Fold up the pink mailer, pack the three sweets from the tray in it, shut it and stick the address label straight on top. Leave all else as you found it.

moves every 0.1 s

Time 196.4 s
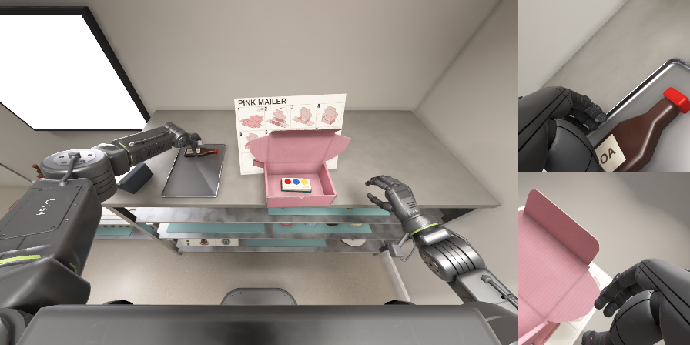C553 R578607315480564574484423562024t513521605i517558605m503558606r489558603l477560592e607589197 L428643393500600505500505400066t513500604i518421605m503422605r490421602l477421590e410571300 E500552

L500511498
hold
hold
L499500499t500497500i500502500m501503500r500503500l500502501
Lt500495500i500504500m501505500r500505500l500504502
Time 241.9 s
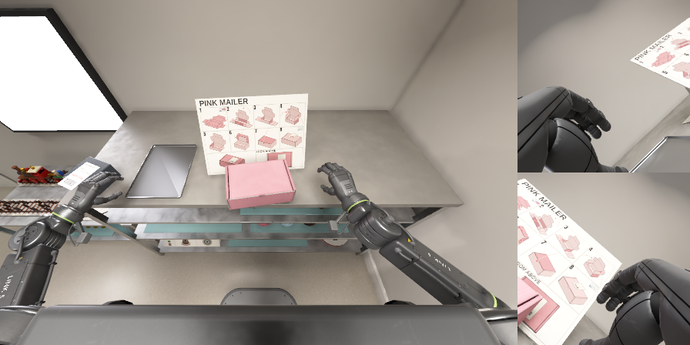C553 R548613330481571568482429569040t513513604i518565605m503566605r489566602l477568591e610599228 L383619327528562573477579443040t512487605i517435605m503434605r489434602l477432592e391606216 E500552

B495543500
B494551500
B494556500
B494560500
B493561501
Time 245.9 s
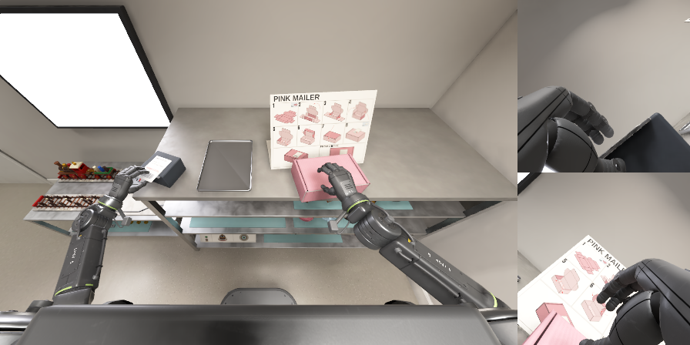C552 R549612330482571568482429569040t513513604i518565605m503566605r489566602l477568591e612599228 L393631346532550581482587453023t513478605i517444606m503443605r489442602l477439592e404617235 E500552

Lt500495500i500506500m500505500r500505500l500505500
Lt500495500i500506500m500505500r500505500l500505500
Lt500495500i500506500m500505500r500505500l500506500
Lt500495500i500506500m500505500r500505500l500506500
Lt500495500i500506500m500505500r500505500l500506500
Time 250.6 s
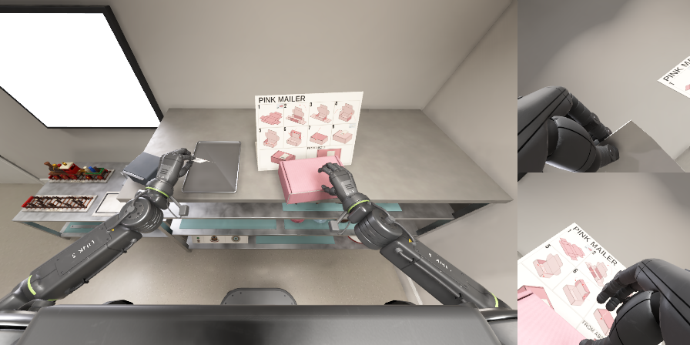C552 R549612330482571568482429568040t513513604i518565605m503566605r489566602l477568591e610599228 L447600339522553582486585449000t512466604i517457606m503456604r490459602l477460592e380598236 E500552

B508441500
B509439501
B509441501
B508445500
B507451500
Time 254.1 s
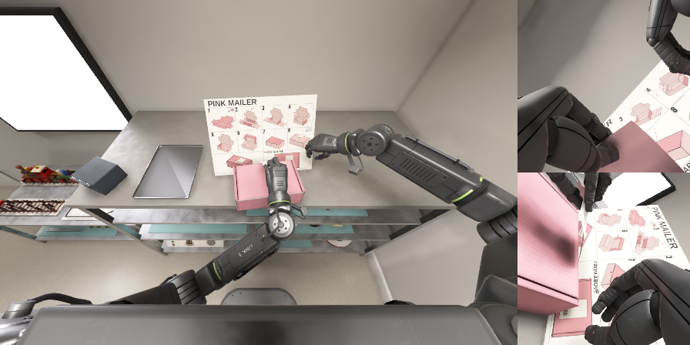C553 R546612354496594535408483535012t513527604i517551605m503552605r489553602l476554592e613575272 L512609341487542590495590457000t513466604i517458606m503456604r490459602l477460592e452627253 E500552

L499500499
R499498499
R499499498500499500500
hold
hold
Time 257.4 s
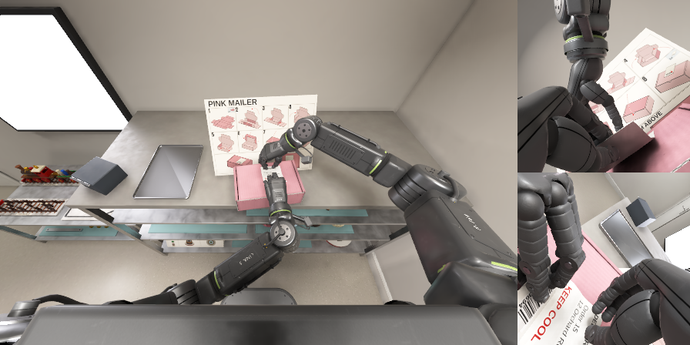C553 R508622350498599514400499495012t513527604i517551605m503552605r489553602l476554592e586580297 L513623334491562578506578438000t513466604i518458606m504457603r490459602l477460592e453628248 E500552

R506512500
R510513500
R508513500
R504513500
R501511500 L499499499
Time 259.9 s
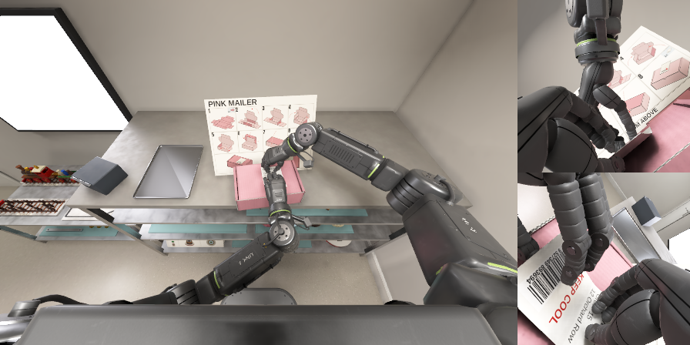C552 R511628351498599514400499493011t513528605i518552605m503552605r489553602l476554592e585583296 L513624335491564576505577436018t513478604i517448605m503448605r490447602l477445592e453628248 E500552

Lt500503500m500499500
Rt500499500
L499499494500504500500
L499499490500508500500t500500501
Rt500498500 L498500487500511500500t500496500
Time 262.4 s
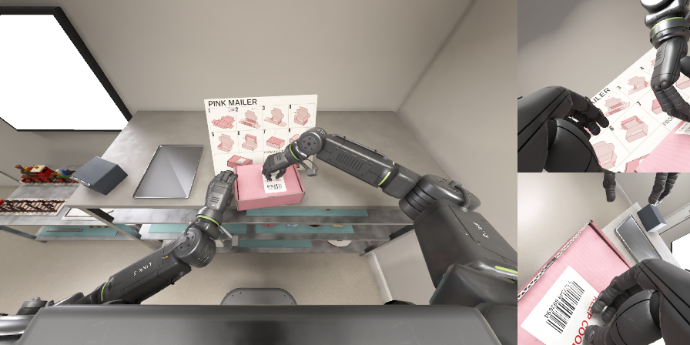C553 R512627342498599514400499492012t513527604i518552605m503552605r489553602l476554592e591583292 L476612322518564575483577438050t513492604i517429605m504429605r490429602l477428592e400615240 E500552

R500502497 L443491499e448453486
R500495497 L446492499
R501492491 L462494499
R503491484e510494495
R504495480e512495493 L494498499
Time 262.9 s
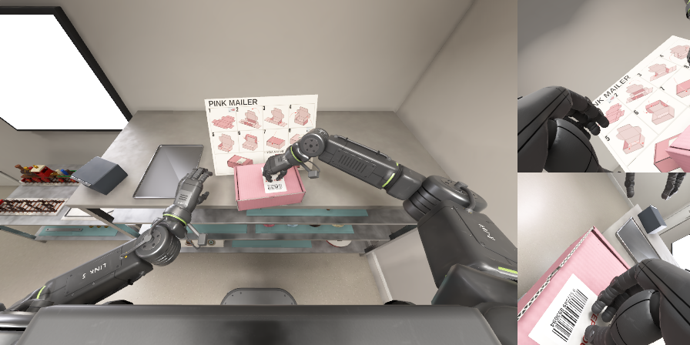C553 R512626339499599514400500492012t513527604i518552605m503552605r489553602l476554592e593583291 L460609322518564575483577438051t513492604i517429605m504429605r490429602l477428592e383598235 E500552

R504500481
R503504484
R502506487
R501508491
R501508495
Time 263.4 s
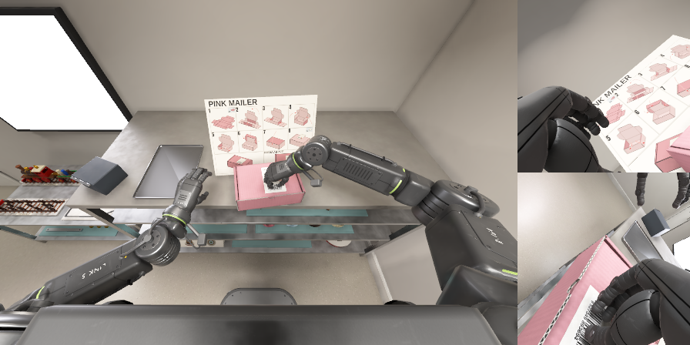C553 R513628333498599514400500492012t513527604i518552605m503552605r489553602l476554592e597583288 L459610323518564575483577438051t513492604i517429605m504429605r490429602l477428592e383598235 E500552

R501501498
R501492499t500497500i500503500m500503500r500503500l500503500
R504481499t500491500i500510500m500509500r500509500l500509500
R509472499t500497500i500503500m500503500r500503500l500503500
R524471499t500494500i500506500m500506500r500505500l501505500
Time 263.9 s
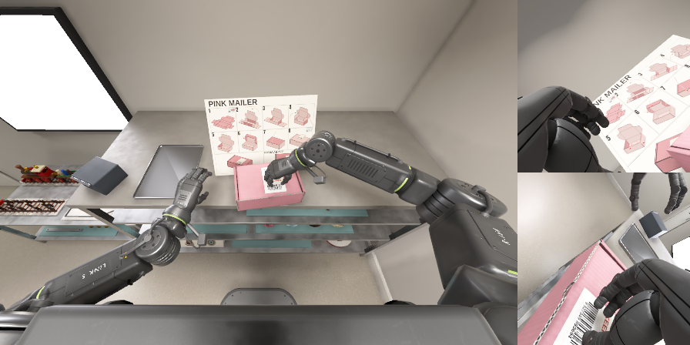C553 R514624333498599514400500492024t513521604i518558605m503558605r489558602l476560592e598581288 L459610322517564575483577438051t513492604i517429605m504429605r490429602l477428592e383598235 E500552

R538476499t500491500i500508500m500509500r500508500l501508500
R550482499t500487500i500513500m500513500r500511500l500513500
R556485499t500489500m500510500r500510500l500510500
R558487499
R558488498
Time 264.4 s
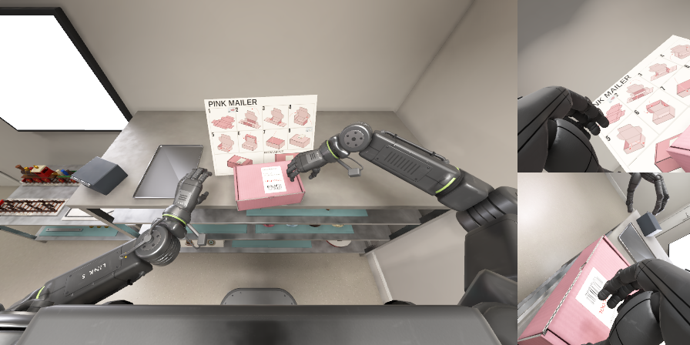C553 R536615333498599514400499492049t513508604i518570605m503570605r489570603l477573592e609575279 L459610323518564575483577438051t513492604i517429605m504429605r490429602l477428592e383598235 E500552

R558488499
R558488498e522483473
R558488499e519483475
R555488499e516485477
R539491499e510490485
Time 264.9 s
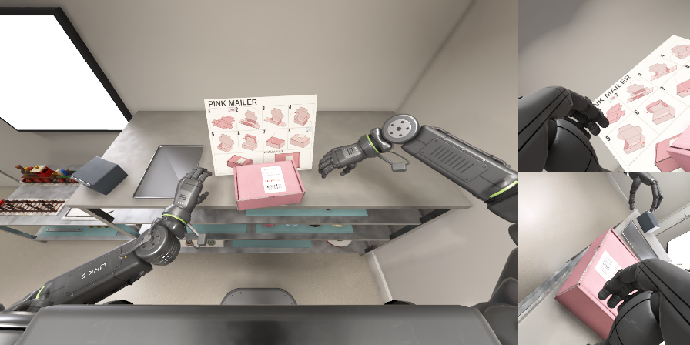C553 R560610333498599514400499492050t513508604i518570605m503570605r489571603l477573592e618569268 L459609323518564575483577438051t513492604i517429605m504429605r490429602l477428592e383598235 E500552

R521495499
hold
hold
hold
hold
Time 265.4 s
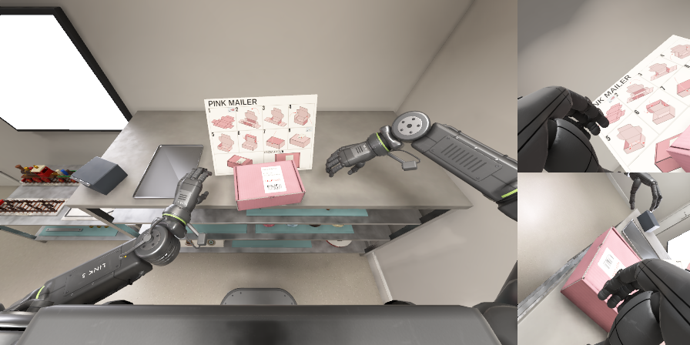C553 R563609333498599514400499492050t513508604i518570605m503570605r489571603l477573592e620567266 L459609323517564575483577438051t513492604i517429605m504429605r490429602l477428592e383598235 E500552

hold
hold
R500500499 L500500498
hold
hold
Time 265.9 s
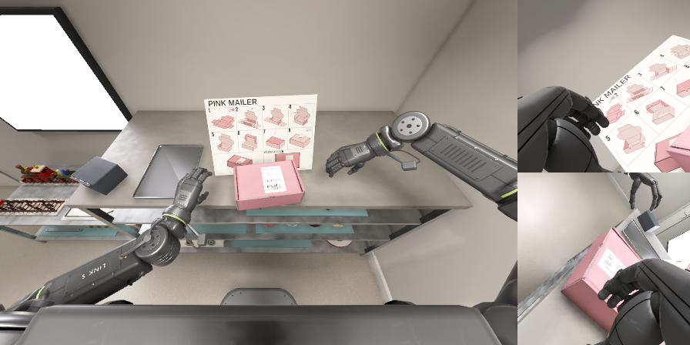C553 R563609333498599514400499492050t513508604i518570605m503570605r489571603l477573592e619567266 L459609322517564575483577438051t513492604i517429605m504429605r490429602l477428592e383598235 E500552

L500499499
hold
hold
hold
hold
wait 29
done
